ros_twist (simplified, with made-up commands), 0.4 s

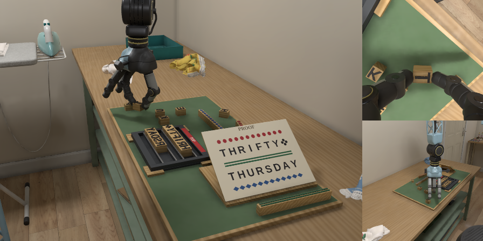R 322 420 74, -3 2 -100, -83 56 4, 26, tips 0 -26 176, 30 112 167, 0 23 178, -30 112 167. Camera 452 -630 484, 0 91 -41, 100 0 1

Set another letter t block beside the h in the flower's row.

twist: {linear: {x: 0.105, y: -0.183, z: 0.023}, angular: {x: 0.00, y: -0.01, z: -1.51}}
gripper: {position: 0.011}
thumb: {thumb_x: 0.000, thumb_y: 0.000, thumb_z: 0.000}
index: {index_x: 0.000, index_y: 0.001, index_z: -0.002}
middle: {middle_x: 0.000, middle_y: 0.000, middle_z: 0.000}
ring: {ring_x: 0.000, ring_y: -0.018, ring_z: 0.010}
